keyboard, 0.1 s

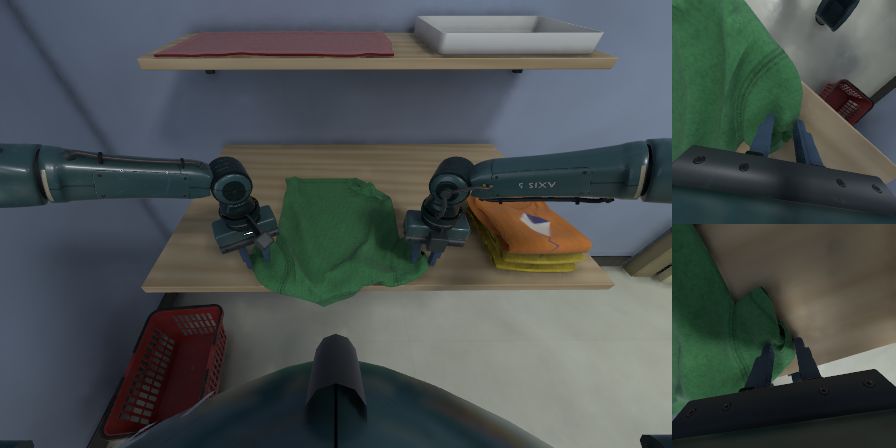R 191 458 351, 1 100 1, 99 -1 -13, 30. L -171 457 348, 1 100 0, -89 1 -45, 27. Base. Head 0 45. Camera 1259, 0 71 71, 100 0 0

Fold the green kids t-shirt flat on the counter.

R> f1 L> f2
